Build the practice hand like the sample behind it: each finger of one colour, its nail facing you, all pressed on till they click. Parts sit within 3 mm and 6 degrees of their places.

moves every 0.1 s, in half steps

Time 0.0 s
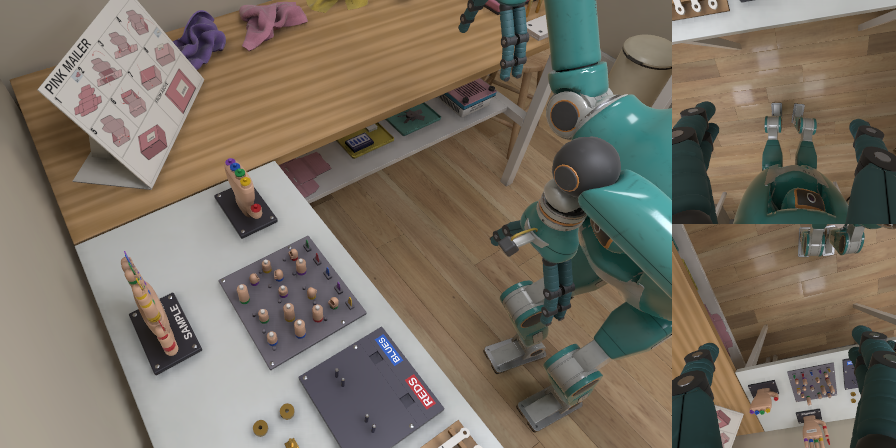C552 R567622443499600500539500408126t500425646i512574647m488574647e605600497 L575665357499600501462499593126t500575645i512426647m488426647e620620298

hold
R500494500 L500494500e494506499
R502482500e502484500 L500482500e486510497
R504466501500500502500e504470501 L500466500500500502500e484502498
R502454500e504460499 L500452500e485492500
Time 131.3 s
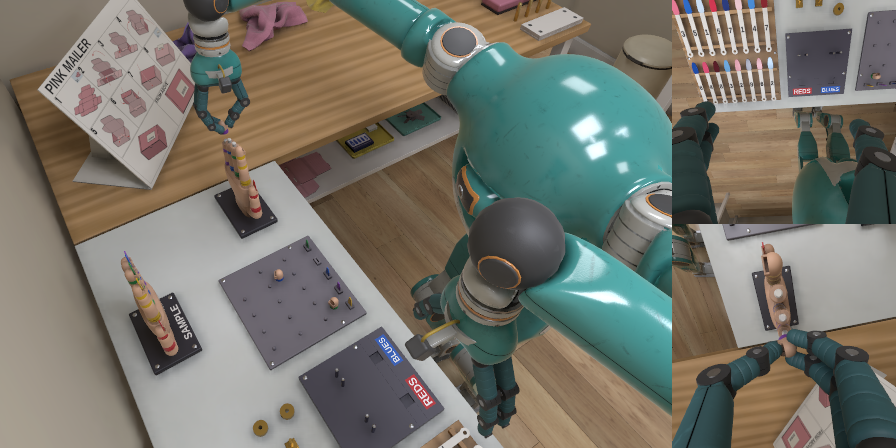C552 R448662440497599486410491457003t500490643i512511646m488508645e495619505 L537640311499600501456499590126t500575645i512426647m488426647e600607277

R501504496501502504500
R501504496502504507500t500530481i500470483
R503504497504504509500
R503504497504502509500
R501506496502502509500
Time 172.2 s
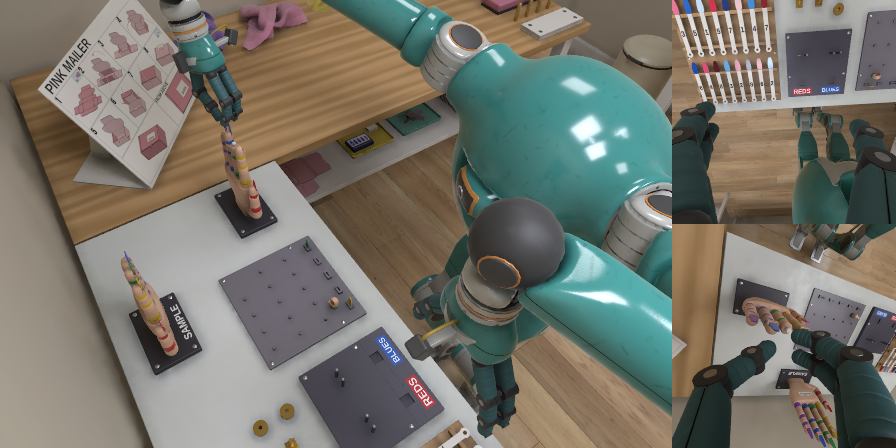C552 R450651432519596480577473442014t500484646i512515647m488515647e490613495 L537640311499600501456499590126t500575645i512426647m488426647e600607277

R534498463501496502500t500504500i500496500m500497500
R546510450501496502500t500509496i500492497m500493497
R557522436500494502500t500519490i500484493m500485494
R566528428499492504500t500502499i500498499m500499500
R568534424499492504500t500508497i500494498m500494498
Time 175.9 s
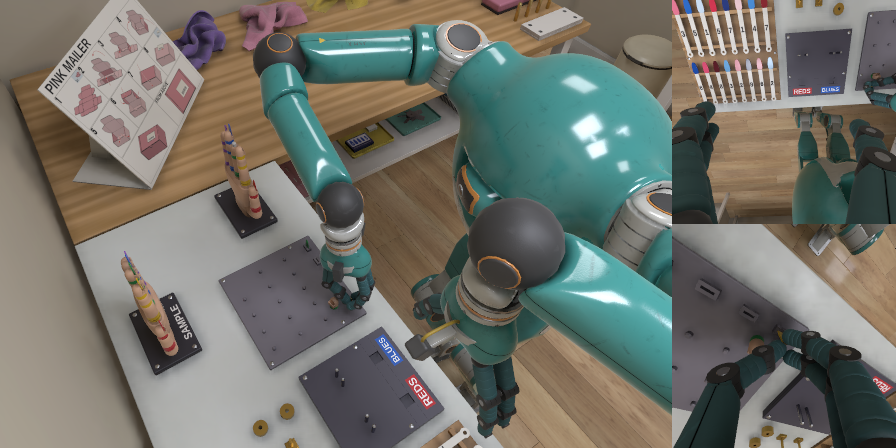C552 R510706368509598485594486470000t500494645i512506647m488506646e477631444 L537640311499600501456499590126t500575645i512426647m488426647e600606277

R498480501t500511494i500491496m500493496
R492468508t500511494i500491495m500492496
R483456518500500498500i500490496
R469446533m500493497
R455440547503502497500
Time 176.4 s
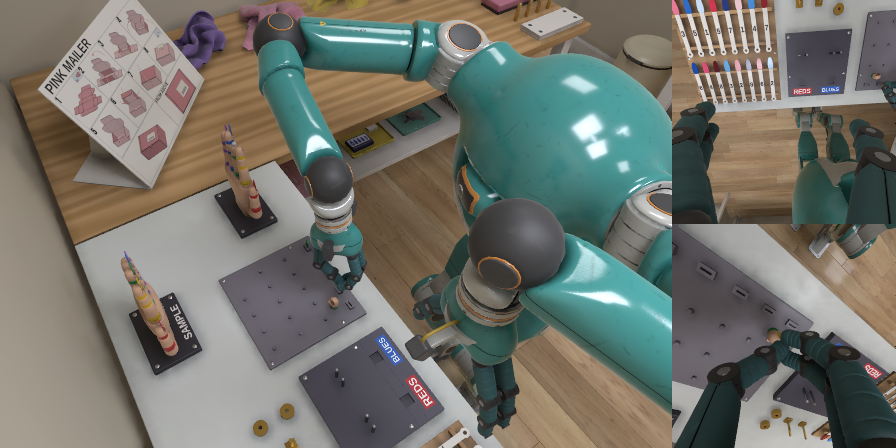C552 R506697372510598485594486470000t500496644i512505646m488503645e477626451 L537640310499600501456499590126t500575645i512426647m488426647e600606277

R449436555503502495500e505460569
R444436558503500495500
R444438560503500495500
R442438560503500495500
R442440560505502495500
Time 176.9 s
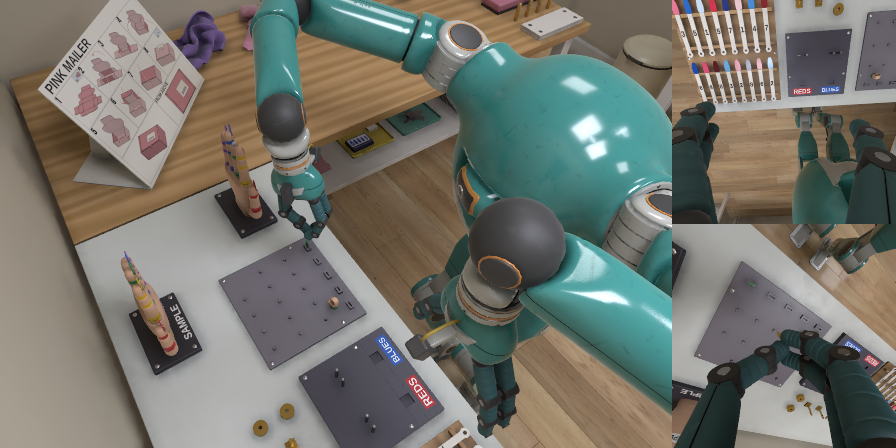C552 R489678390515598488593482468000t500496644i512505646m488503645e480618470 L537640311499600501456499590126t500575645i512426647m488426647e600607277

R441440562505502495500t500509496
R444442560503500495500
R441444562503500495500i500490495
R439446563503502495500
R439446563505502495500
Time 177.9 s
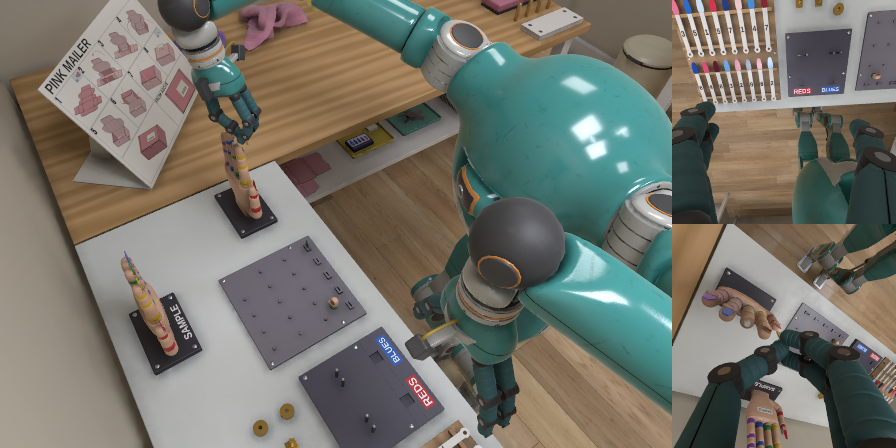C552 R459652422522597493591477466000t500496644i512505646m488503645e486612487 L537640311499600501456499590126t500575645i512426647m488426647e600607277

R484508515
R494510507
hold
R500500500
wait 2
R499502498502502499500e500494494
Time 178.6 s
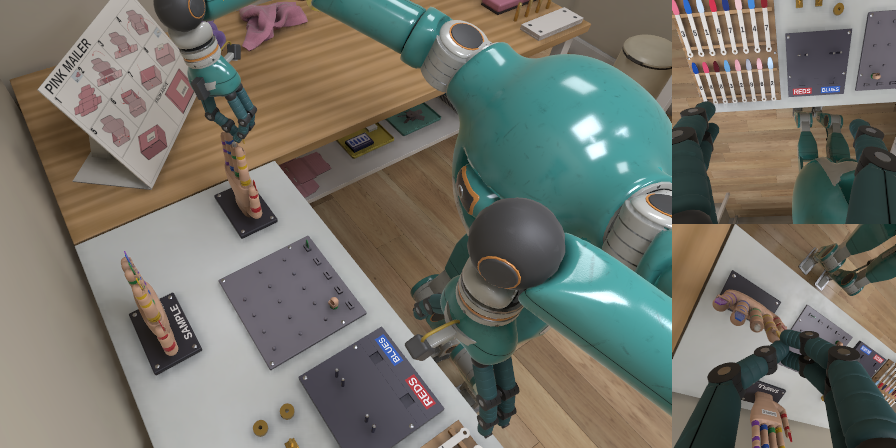C552 R458653423522597493591477466000t500496644i512505646m488503645e486613487 L537640311499600501456499590126t500575645i512426647m488426647e600607277

R497506497504504499500
R497508497504504499500
R496510499
R496512499502502500500
R496512499
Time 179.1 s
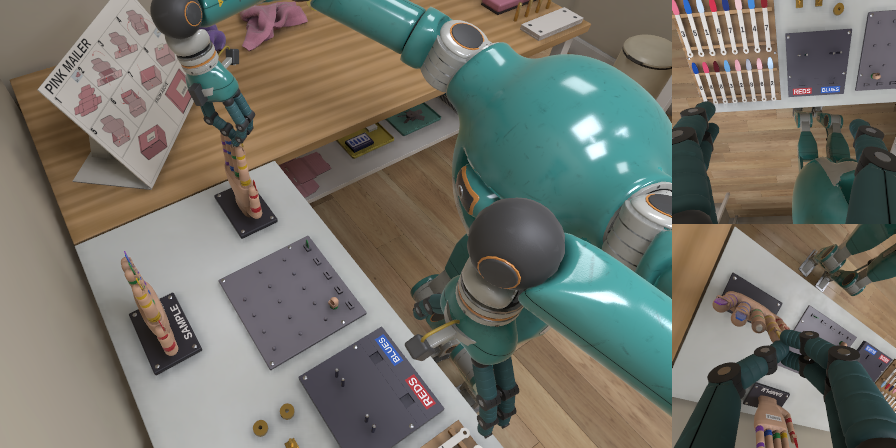C552 R457655423523597495590477463000t500496644i512505646m488503645e486613486 L537640310499600501456499590126t500575645i512426647m488426647e600607277

R499510498
R500510498
R500512500
R500514502
hold
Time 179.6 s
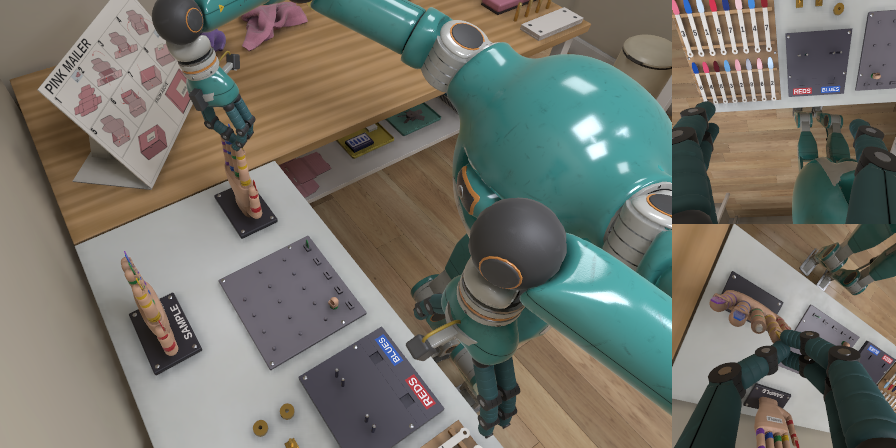C552 R457658422522597495590478463000t500498644i512505646m488503645e485613486 L537640310499600501456499590126t500575645i512426647m488426647e600607277

hold
R499500504
R499492504
R501484502
R505478503
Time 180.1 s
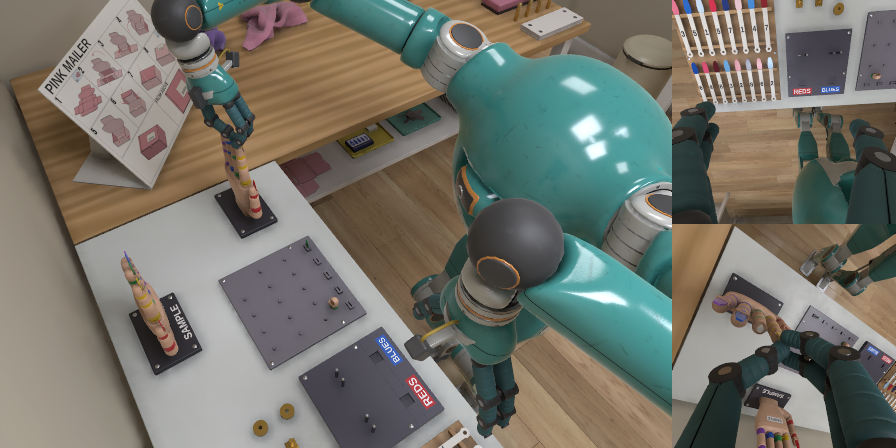C552 R457656423523597496590478462000t500497644i512505646m488503645e485613486 L537640311499600501456499590126t500575645i512426647m488426647e600607277

R503484503
R502494500
hold
hold
R498502500503500497500
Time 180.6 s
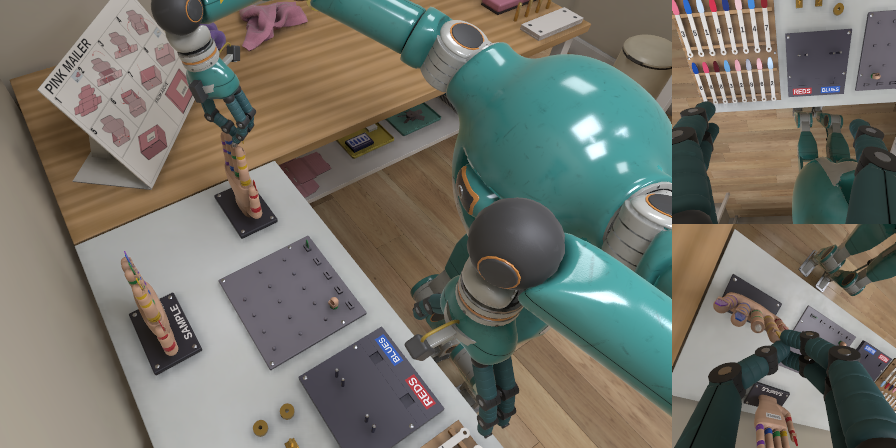C552 R458654423523597496590477462000t500497644i512505646m488503645e486612486 L537640311499600501456499590126t500575645i512426647m488426647e600607277

R496504499503500495500
R496508499503500495500
R498510500503498497500t500507496i500489494
R498510500
R498512500
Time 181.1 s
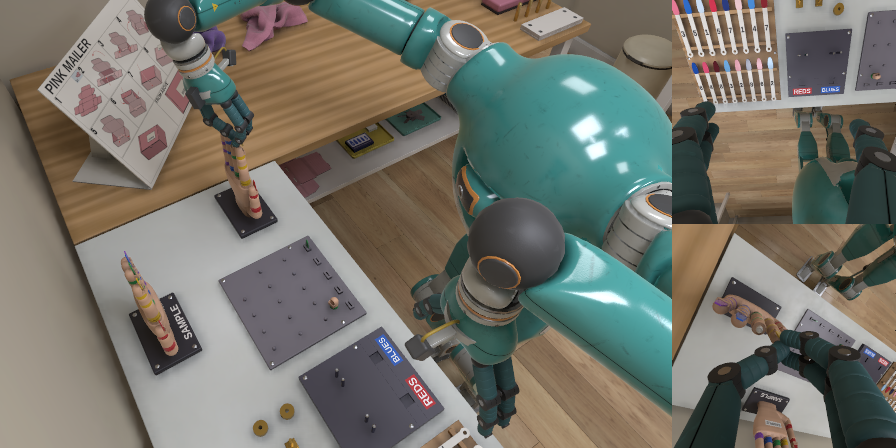C552 R457656423526597498589475463000t500497644i512504645m488503645e484613483 L537640311499600501456499590126t500575645i512426647m488426647e600607277

R498512500
R498510500
R500510500
R502510500
R500510500
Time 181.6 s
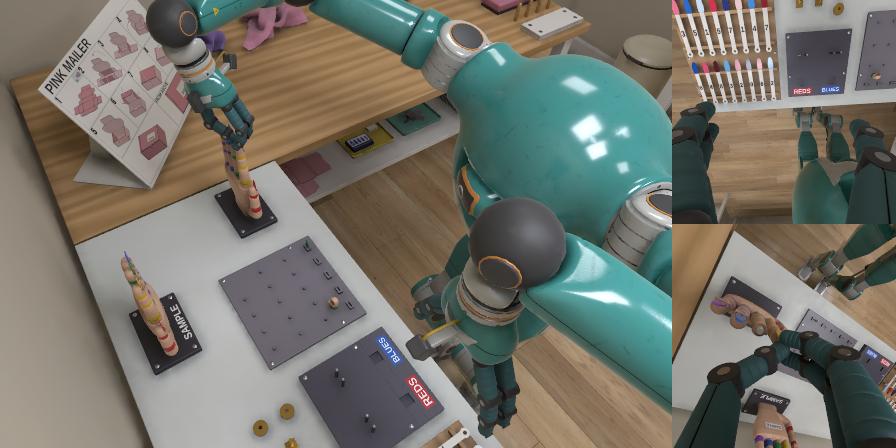C552 R457658423526597498589476463000t500497644i512504645m488503645e484614484 L537640311499600501456499590126t500575645i512426647m488426647e600607277

hold
hold
hold
R501500502
R501492502
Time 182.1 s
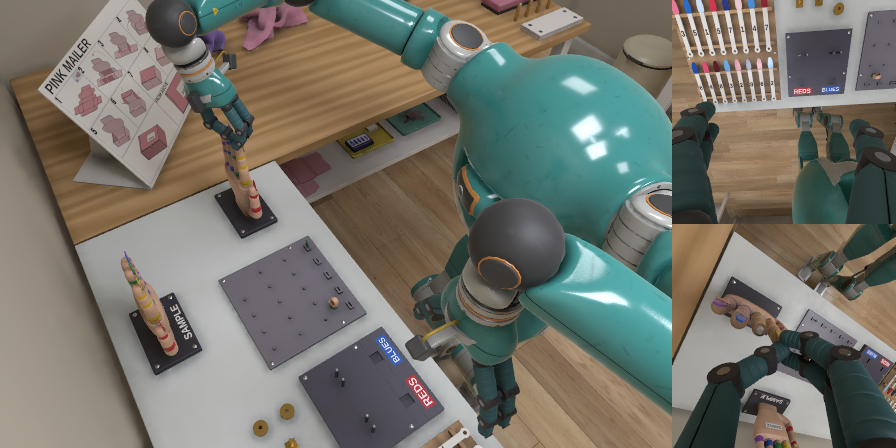C552 R457657423526597499589475463000t500497644i512504645m488503645e484614483 L537640310499600501456499590126t500575645i512426647m488426647e600607277

R502482500
R504476501
R504484501
hold
hold
R498502500498502500500
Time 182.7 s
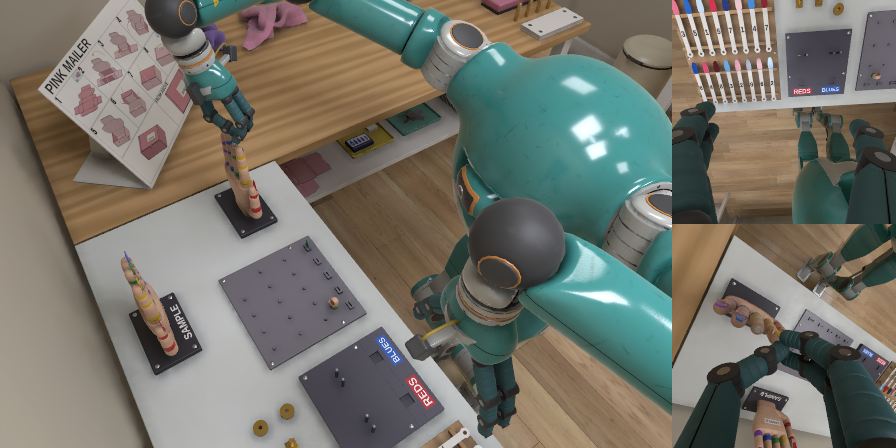C552 R457654423526597498589475463000t500497644i512504645m488503645e485613483 L537640311499600501456499590126t500575645i512426647m488426647e600607277

R498504500496502499500
R498508500
R500508500498500501500
R498510500
R496510499
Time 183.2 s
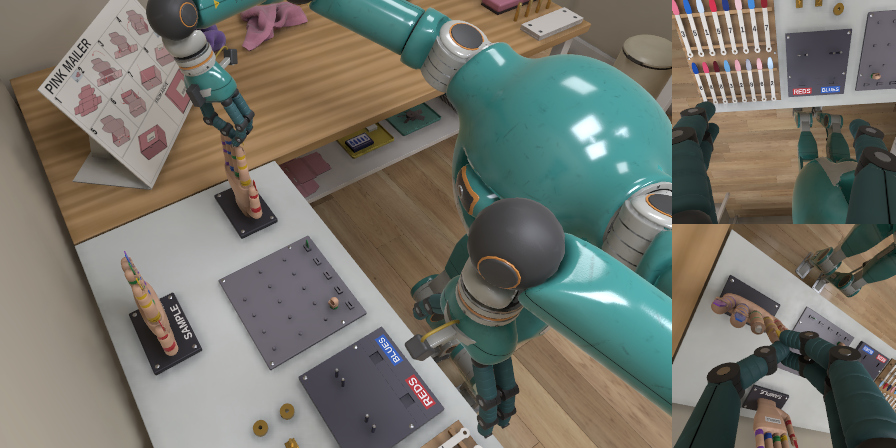C552 R457656423526597496589475462000t500497644i512504645m488503645e485613485 L537640311499600501456499590126t500575645i512426647m488426647e600607277

R499512498
R500512498
R500510500
R501510502
hold
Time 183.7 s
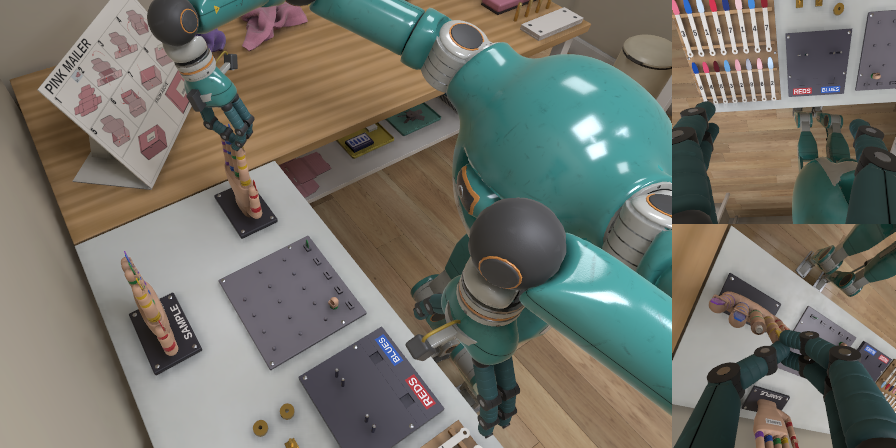C552 R457658423525597496589475463000t500497644i512504645m488503645e485614485 L537640310499600501456499590126t500575645i512426647m488426647e600607277

R500510502
hold
hold
R500500502
R500492502
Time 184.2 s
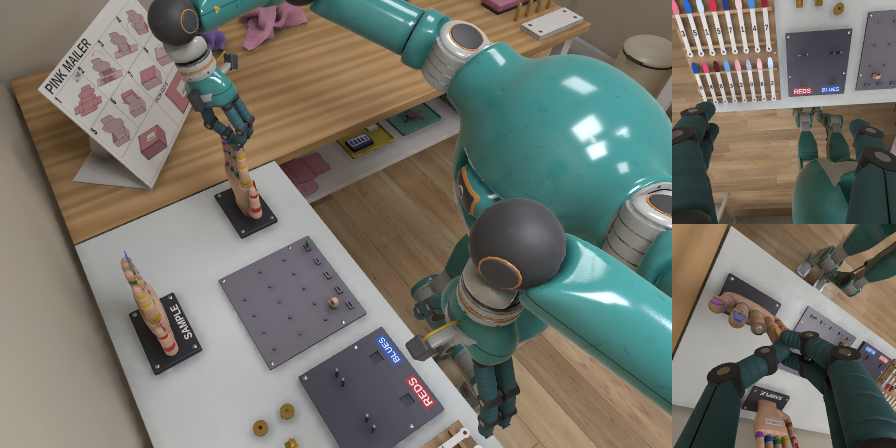C552 R457657423525597496589475462000t500497644i512504645m488503645e485614485 L537640310499600501456499590126t500575645i512426647m488426647e600607277

R501484502
R505476503
R504484501
hold
R500500500
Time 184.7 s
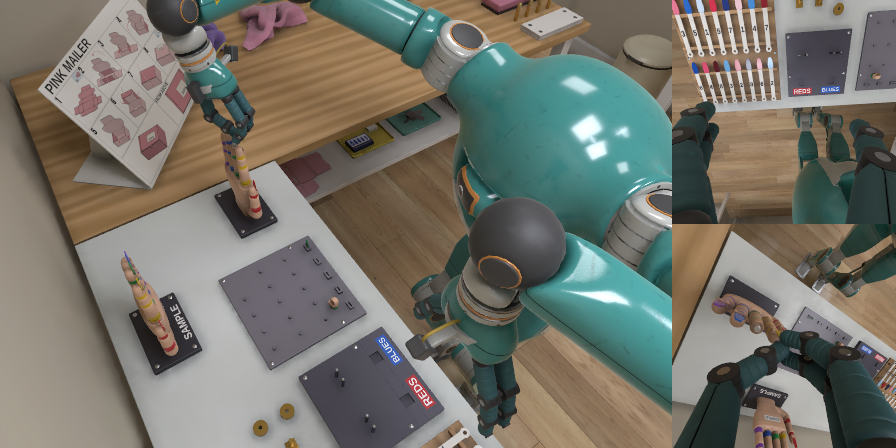C552 R457654423526597496589475462000t500497644i512504645m488503645e485613485 L537640311499600501456499590126t500575645i512426647m488426647e600607277

hold
hold
R500500500497500503500
R500502498493500504500
R500502498488502507500
R500502500485502509500
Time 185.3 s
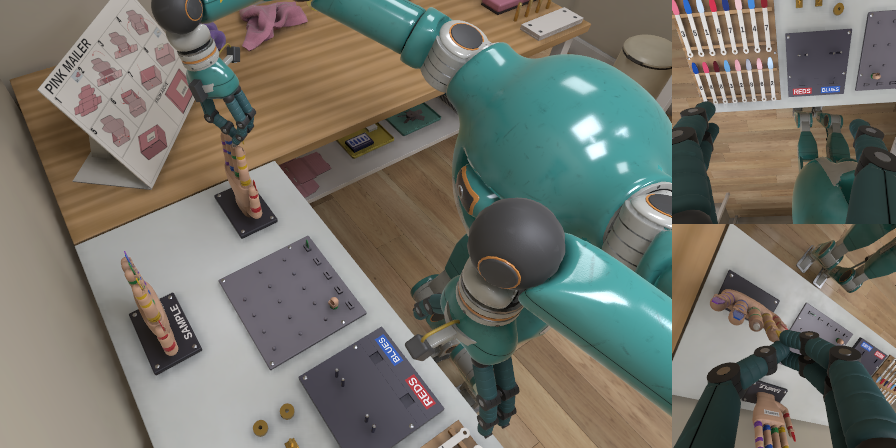C552 R458654423523597492590476463000t500497644i512504645m488503645e486613488 L537640310499600501456499590126t500575645i512426647m488426647e600607277

R502504500490502508500
R500508500493500504500
R498510500
R498510500e502494500
R499510498e502496500
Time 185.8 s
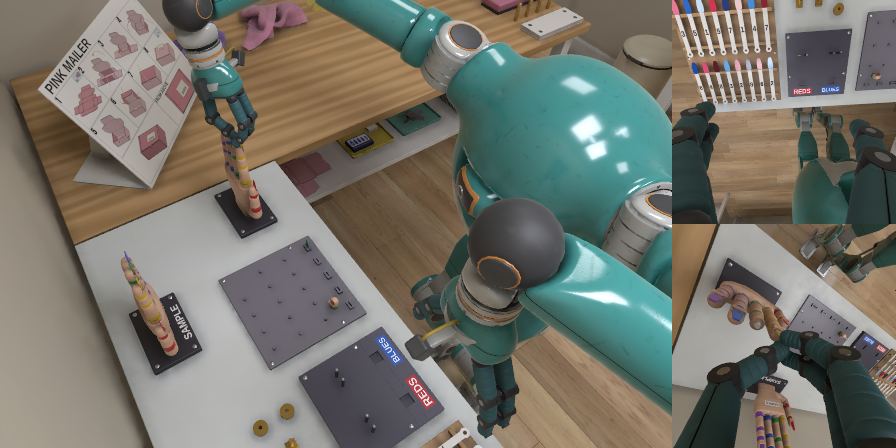C552 R457656423518597485591477464000t500497644i512504645m488503645e488613492 L537640311499600501456499590126t500575645i512426647m488426647e600607277

R498510500
R500512500
R500510500
hold
hold
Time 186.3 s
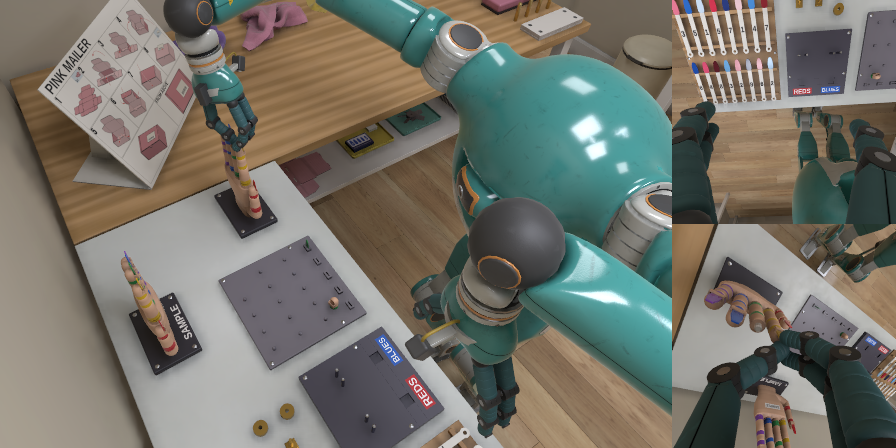C552 R457658422518597485591477464000t500497644i512504645m488503645e488614492 L537640311499600501456499590126t500575645i512426647m488426647e600607277

R498500501503512495500t500511495i500487494m500491496
R496500501506524491500t500522487i500479488m500482490
R494500499503528495500t500530479i500472483m500476485
R496502501500528498500i500472482
R496502501500528500500t500530476i500474484
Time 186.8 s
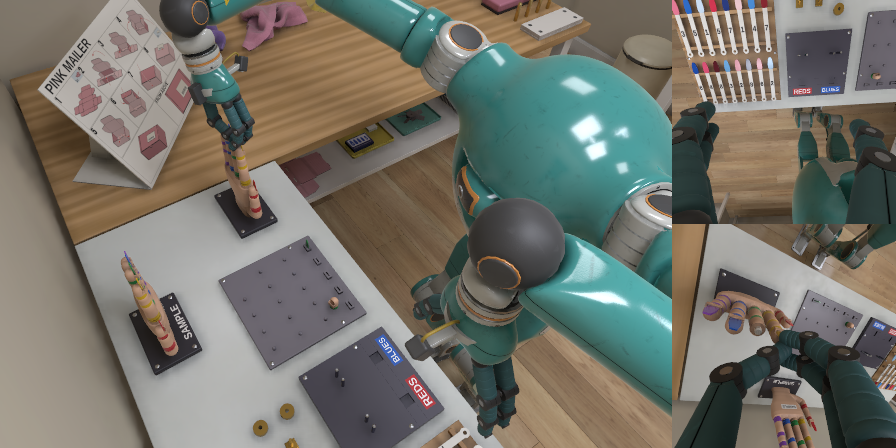C552 R456658423520597484582475449000t500499643i512504645m488500644e488614492 L537640310499600501456499590126t500575645i512426647m488426647e600607277

R494504500500526500500
R494508499500516500500
R494512499t500528478
R494518499
R494522499
